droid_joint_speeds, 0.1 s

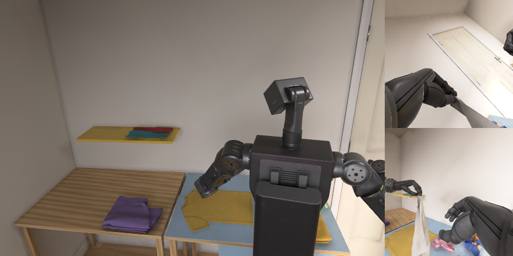R joints -6 41 11 120 104 -58 -9, 420 -198 1212, -1 80 -59, 83 34 44, 27, tips 13 20 104, 17 59 105, 3 60 105, -11 59 102, -23 61 92. L joints 20 34 -39 141 -1 -54 39, 463 38 1258, 64 -36 -68, -59 33 -73, 0, tips 12 -33 105, 20 -40 105, 4 -38 106, -10 -38 102, -23 -40 92. Torso joints 939. Base. Camera -916 7 1906, 87 33 -36, 34 -94 -5

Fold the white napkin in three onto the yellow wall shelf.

[-0.01, -0.07, -0.20, -0.13, -0.07, 0.05, 0.13, 0.71, 0.000, 0.000, 0.000, 0.000, 0.000, 0.000, 0.000, 0.000, 0.000, 0.000, 0.000, 0.000, 0.000, 0.000, 0.000, 0.21, 0.26, -0.01, -0.04, 0.53, 0.15, -0.11, 1.00, 0.000, 0.000, 0.000, 0.000, 0.000, 0.000, 0.000, 0.000, 0.000, 0.000, 0.000, 0.000, 0.000, 0.000, 0.000, 0.000, 0.000, 0.000, 0.00]
